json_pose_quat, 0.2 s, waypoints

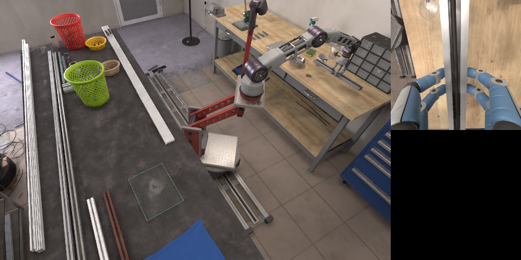R 862 375 1016, 0 0 -100, 77 64 0, 33, tips 18 -24 146, 18 25 146, -18 25 146, -18 -24 146. Base. Camera 96 -1356 2121, -14 64 -76, 98 20 -1
{"arm": {"position": [0.862, 0.375, 1.016], "rotation": [0.001, -0.427, -0.904, 0.002], "gripper": 0.033, "thumb": [0.018, -0.024, 0.146], "index": [0.018, 0.025, 0.146], "middle": [-0.018, 0.025, 0.146], "ring": [-0.018, -0.024, 0.146]}, "base": [0.000, 0.000, 0.000]}

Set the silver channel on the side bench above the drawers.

{"arm": {"position": [0.864, 0.379, 1.014], "rotation": [0.000, -0.427, -0.904, -0.001], "gripper": 0.019, "thumb": [0.018, 0.000, 0.136], "index": [0.018, -0.009, 0.130], "middle": [-0.018, -0.010, 0.130], "ring": [-0.018, 0.011, 0.130]}}
